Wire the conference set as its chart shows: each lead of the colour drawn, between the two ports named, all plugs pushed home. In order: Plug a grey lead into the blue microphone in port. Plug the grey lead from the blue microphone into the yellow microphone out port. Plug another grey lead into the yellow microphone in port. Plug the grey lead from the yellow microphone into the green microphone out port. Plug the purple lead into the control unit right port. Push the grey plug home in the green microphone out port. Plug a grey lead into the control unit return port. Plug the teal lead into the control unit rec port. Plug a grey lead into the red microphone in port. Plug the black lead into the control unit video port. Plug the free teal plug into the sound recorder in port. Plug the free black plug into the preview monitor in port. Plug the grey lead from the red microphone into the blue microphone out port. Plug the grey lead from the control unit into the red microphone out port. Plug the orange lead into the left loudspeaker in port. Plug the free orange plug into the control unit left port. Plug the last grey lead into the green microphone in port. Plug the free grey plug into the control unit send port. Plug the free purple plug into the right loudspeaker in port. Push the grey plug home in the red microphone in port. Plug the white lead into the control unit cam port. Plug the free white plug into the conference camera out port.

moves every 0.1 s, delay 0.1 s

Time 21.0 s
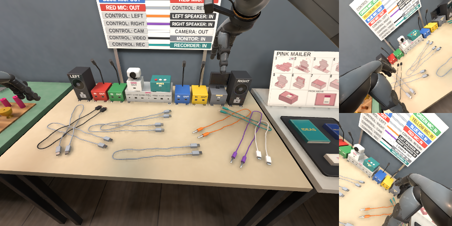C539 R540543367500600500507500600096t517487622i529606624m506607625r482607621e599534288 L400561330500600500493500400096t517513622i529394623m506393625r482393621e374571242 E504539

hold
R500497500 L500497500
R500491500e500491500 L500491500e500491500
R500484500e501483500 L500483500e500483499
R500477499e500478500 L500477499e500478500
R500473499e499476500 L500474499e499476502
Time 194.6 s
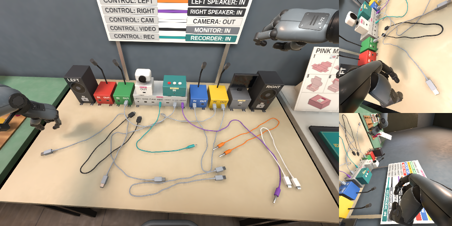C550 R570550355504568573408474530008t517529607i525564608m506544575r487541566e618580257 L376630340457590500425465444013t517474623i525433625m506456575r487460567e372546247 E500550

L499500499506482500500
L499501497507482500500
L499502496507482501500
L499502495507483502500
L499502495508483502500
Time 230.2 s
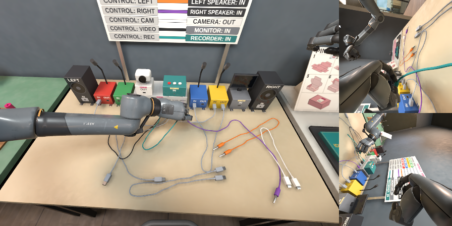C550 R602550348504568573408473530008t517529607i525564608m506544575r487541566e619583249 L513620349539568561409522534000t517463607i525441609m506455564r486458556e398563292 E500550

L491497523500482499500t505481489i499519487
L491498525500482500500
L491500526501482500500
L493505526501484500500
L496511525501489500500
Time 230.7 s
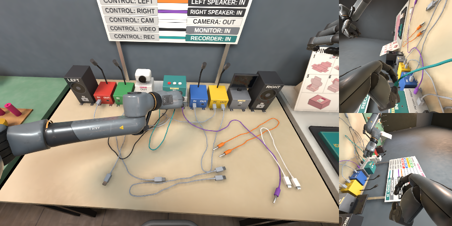C550 R602550348504568573408473530008t517529607i525564608m506544575r487541566e619583248 L508618363517568571402522502000t516463607i525441609m506455564r486458556e399577289 E500550

L498513522501494500500
L500513515
L501511510t505483490i499518488r500499500
L501507506500500500500t504487493i499514491m500499499r500499499
Lt503491496i499510494m500499498
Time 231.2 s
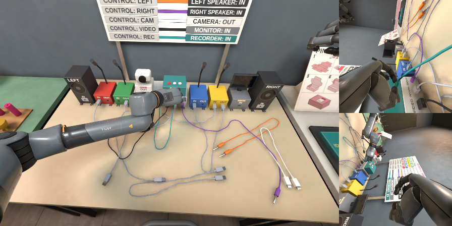C550 R602550348504568573409473530008t517529607i525564608m506544575r487541566e619583248 L506625373509568573403522491000t516463607i525441609m506455564r486457556e406584289 E500550

L500501501m500500499
hold
Lr500500501
hold
hold
L499501503500499500500
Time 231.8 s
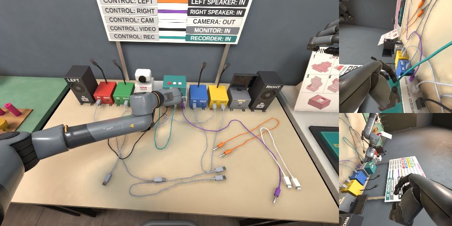C550 R602550348504568573409473530008t517529607i525564608m506544575r487541566e619583248 L506626374509568573403522491000t517463607i525441609m506455562r486457556e406584289 E500550

L499503507499499500500
L499503508
L500500507
L500500505
L500500504
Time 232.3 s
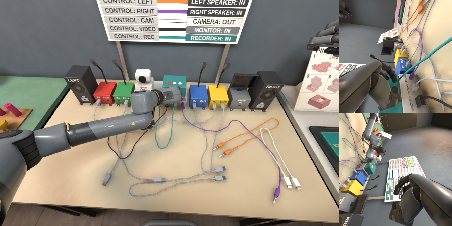C550 R602550348504568573409473530008t517529607i525564608m506544575r487541566e619583248 L506627377508568572403522490000t517463607i525441609m506455562r486457556e408584291 E500550

L500500503
L500499502
hold
Li499511493m500500501
Lt502488494i499513492
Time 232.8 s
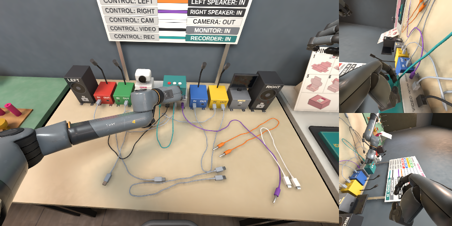C550 R602550348504568573409473530008t517529607i525564608m506544575r487541566e619583249 L506627378508569572403522490000t517463607i525441609m506455562r486457556e408583292 E500550

L500500501t503486493i499514491
Lt503484492i499516490
Lt504482490i499517488
L500500502t504481489i499519487
L500500503502500500500
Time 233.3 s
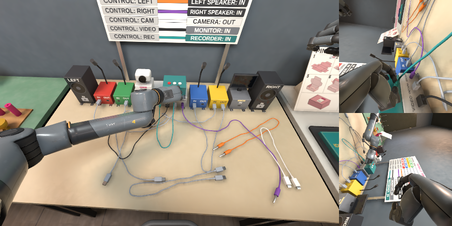C550 R602550348504568573408473530008t517529607i525564608m506544575r487541566e619583249 L506627378508568572403522490000t517463608i525441609m506455563r486457556e408583292 E500550

L500500505503500500500
L500501507504500500500
L500501507504500500500
L500501507504499499500
L499501509503499499500
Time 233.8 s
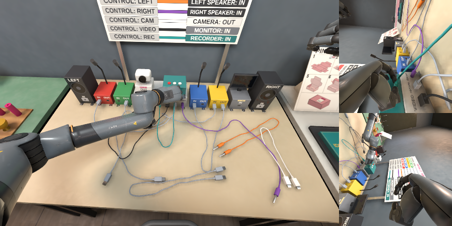C550 R602550348504568573408473530008t517529607i525564608m506544575r487541566e619583249 L507627380508564576403523492000t517464608i525442609m506455563r486457556e410587291 E500550

L499501510502500500500
L500501512
L500502512
hold
L499501508
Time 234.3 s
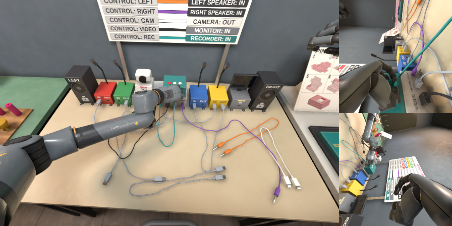C550 R602550349504568573408473530008t517529607i525564608m506544575r487541566e619583249 L507627382509562578403523493000t518464608i525442608m506455563r486457556e411589290 E500550

hold
L499500504
L499500501
L499500498
L499500497t504479488i499518489
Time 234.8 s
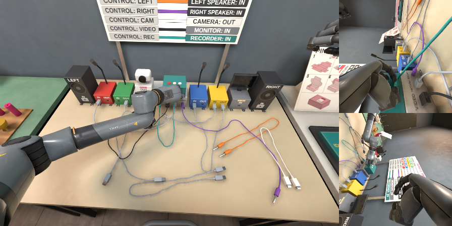C550 R602550348504568573409473530008t517529607i525564608m506544575r487541566e619583248 L506627381509562578403523492000t517464608i525442608m506455563r486457556e411589289 E500550

L500500497t504481489i499516490
Lt503483490i499515490
R499499500 L500500498i499516489
Lt504481488i498518488
Lt504485491i499514491
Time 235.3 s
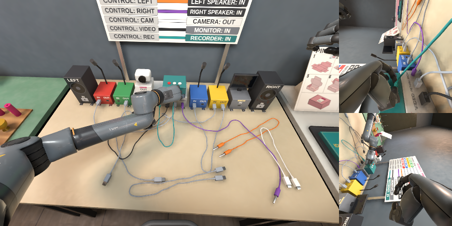C550 R602550349504568573409473530008t517529607i525564608m506544575r487541566e619583248 L506627381508562578403523492000t516463608i525442609m506455563r486457556e410589289 E500550

R500500498 Lt501495497i499505497
Lt500501500i500499500
R500499499 Lt500502500
Lt500503500i500498500
L500500499t500503500i500497500
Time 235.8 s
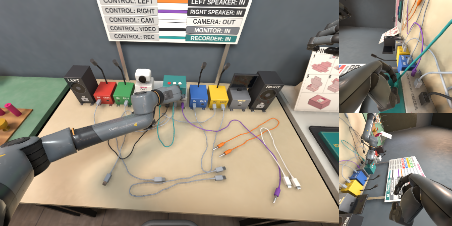C550 R602550348504568573409473530008t517529607i525564608m506544575r487541566e619583248 L506627381508562578403523492000t516465608i525441609m506455563r486457556e410589289 E500550

Lt501506500i501495500m500500502r500501502
R500500500 Li500497500m500501505r500501505
Lm500502507r500501505
Lt501501500m500501507r500501505
L500498499m500500506r500501505
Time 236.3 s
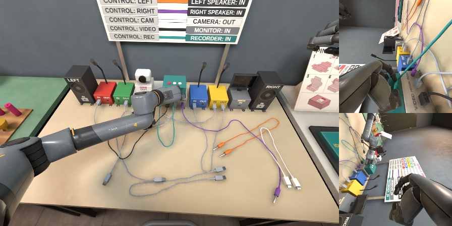C550 R602550348504568573408473530008t517529607i525564608m506544575r487541566e619583248 L506627380508562578403523492008t517471608i525436609m506457569r487458561e410589289 E500550

L500493495r500501504
L500486490r500501503
L499479484m500500501
L498475479m500500501
L498475476
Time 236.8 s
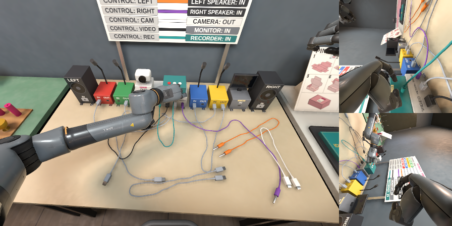C550 R602550348504568573409473530008t517529607i525564608m506544575r487541566e619583248 L506619375509562578403523492008t517471608i525436609m506456574r487460566e407586288 E500550

L498479474
L499486474
L499495477
L499499486
hold
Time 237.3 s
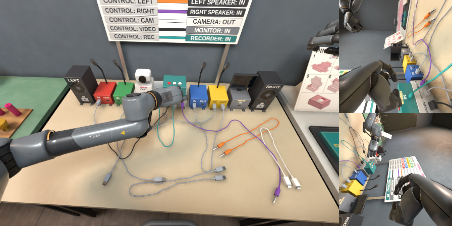C550 R602550348504568573409473530008t517529607i525564608m506544575r487541566e619583249 L505612362509562578403523492008t517471608i525436609m506456575r487460566e399583284 E500550

hold
hold
hold
Lt500503503i500496505
Lt499514512i501483514
Lt499527515i502468515
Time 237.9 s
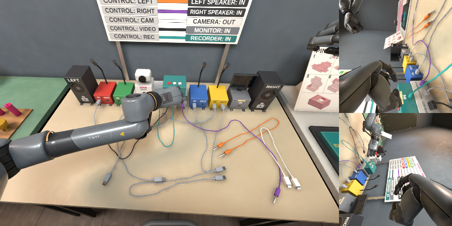C550 R602550348504568573409473530008t517529607i525564608m506544575r487541566e619583248 L505612362508562578403523492009t517471609i526435611m506456575r487460566e399583284 E500550

Lt500537510i503468508
Lt501527503i502477500
Li501489498
Lt500506499
hold
